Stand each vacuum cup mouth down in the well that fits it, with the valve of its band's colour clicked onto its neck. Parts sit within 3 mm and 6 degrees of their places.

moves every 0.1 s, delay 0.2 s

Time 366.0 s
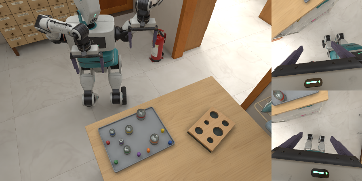C553 R436701437500600500400500492128e375653478 L508691481500600500400500492128e528649548

hold
R500498500 L500498500
R500493500e500494500 L500493500e500493500
R500487500e500486500 L500487500e500486500
R500482500e500481500 L500482500e500481500
R500478500e501480500 L500478500e499479500
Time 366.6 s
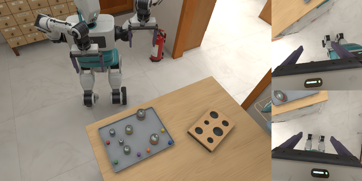C553 R436699437500600500400500492128e376652478 L508688481500600500400500492128e528648548

R500474500e502480501 L500474500e499478499
R500477500e501480500 L500477500e499479499
R500480500e500480500 L500480500e500480500
R500481500e500480500 L500481500e500481500
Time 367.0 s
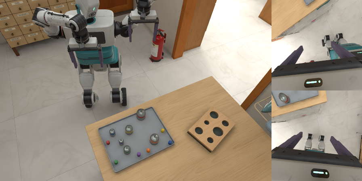C553 R436688437500600500400500492128e376643478 L508678481500600500400500492128e528639548

R500480500e500480500 L500480500e500481500
R500481500e500480500 L500481500e501481500
R500482500e500480500 L500481500e501481500
R500482500e500481500 L500481500e500480500
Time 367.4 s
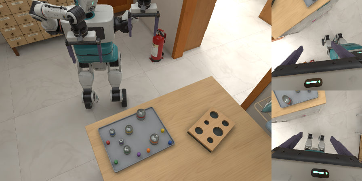C553 R436679437500600500400500492128e376634478 L508669481500600500400500492128e528630548

R500480500e500481500 L500480500e499480500
R500481500e500481500 L500481500e500481500
R500481500e500481500 L500482500e500481500
R500482500e500481499 L500482500e501481500
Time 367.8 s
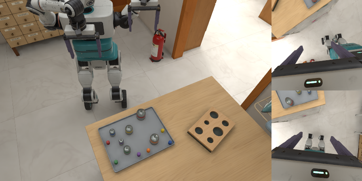C553 R435671437500600500400500492128e376625478 L508660481500600500400500492128e528621548

R500483500e499480499 L500483500e501481501
R500486500e497480499 L500486500e502482501
R500492500e498487499 L500492500e502489501
hold
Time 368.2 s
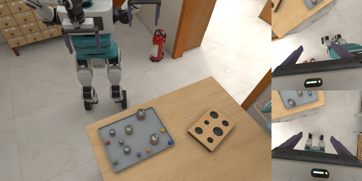C553 R436663437500600500400500492128e376617478 L508652481500600500400500492128e528613548

hold
hold
hold
hold
B501500502
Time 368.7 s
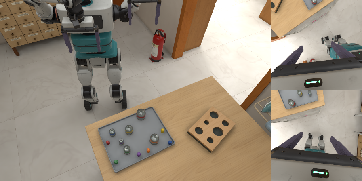C553 R436662437500600500400500492128e375613478 L508651481500600500400500492128e528610548

B503500509
B505500519
B508500529
R501500500 L501500501 B512500539
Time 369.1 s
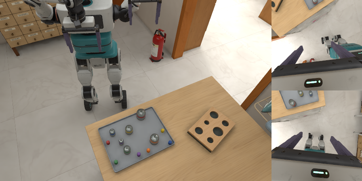C553 R438662437500600500400500490128e376613477 L509651482500600500400500490128e528610549

B515501548
R501500499 B517501556
B518501563
R501500501 B520501568
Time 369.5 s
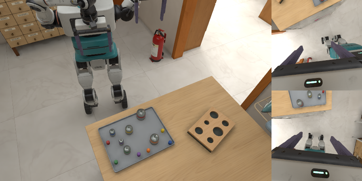C553 R453662434500600500403500477128e385613467 L518651489500600500403500478128e528610557

B521502572
L501500500 B522502575
B522502577
B522501577
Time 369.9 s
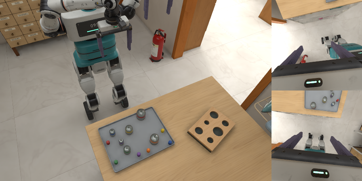C553 R478662435500600500410500457128e404614453 L530651502500600500410500457128e525610571

B522501576
B522501573
B520502568
B518501562
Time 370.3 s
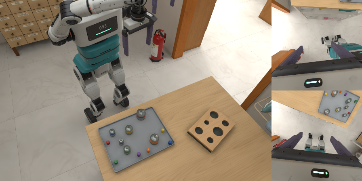C553 R504662442500600500423500437128e429614443 L539651520500600500422500437128e518610585

B516501556
B514501548
B512500539
L500500499 B509500530
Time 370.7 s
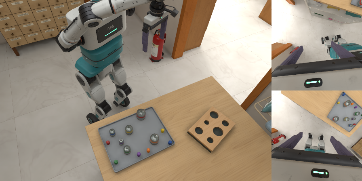C553 R523662453500600500436500423128e450614438 L543651535500600500436500423128e510610596

R499500499 B506500520
R499499499 B503500509
R499499499 B501500499
B502500489
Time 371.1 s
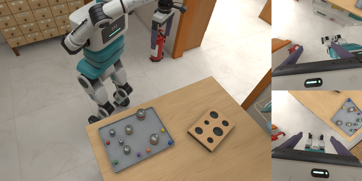C553 R531662458500600500442500418128e461614438 L544651541500600500442500418128e505610600

B505500479
L501500498 B509500470
R501501498 B511500461
B513499453
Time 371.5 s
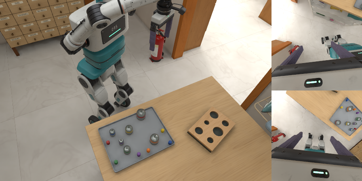C553 R529662453500600500439500421128e459613436 L546651536500600500439500421128e509610597

R499500499 B515499445
B517499439
L500500499 B518499433
B520499429
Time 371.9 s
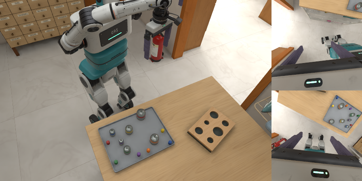C553 R523662435500600500427500432128e452613430 L553651514500600500427500432128e524610582

B521499425
B521498423
B521498422
B521498422
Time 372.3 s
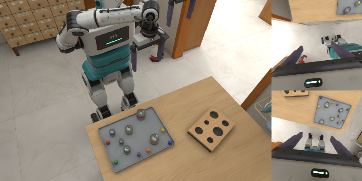C553 R510662411500600500414500450128e440613422 L557651482500600500414500450128e543610556

B520499423
B520499426
B519499430
B518499435
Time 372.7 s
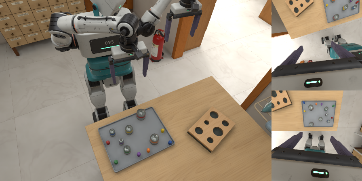C553 R490662390500600500404500472128e424613418 L552651448500600500404500472128e557610522

B516499441
B514499447
B512499455
B510500463
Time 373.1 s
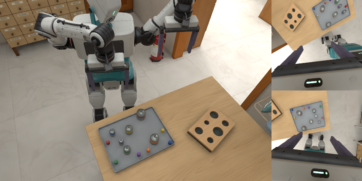C553 R470662377500600500400500491128e411613417 L543651422500600500400500491128e562610492

B508500472
L501500501 B505500482
R502500501 B502500492
hold
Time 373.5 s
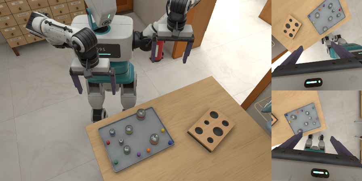C553 R459662372500600500400500502128e403613418 L535651408500600500400500502128e562610475

L501500501
hold
R499500499
hold
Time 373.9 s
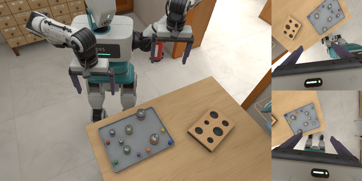C553 R459662372500600500400500503128e403613419 L535651408500600500400500503128e562610473

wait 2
L501500500
L504501500500498501500
L510503501499496502500
L516506502498494503500
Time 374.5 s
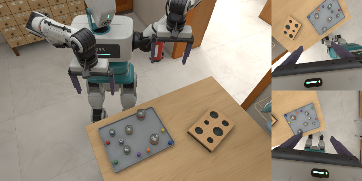C553 R458662372500600500400500503128e403614419 L535651408500600500400500503128e562610473

L521509502498492504500
L526512502499491505500e516518511
L528517502499490506500e518522512
L528523502499489507500e522528511
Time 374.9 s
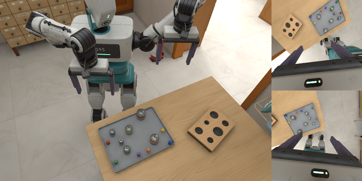C553 R458662372500600500400500503128e403614419 L542654409495600497400495493128e568615476

L527528501500489508500
L524534500501490508500
L519539497502491508500e523541501
L512543494502493508500e522545495
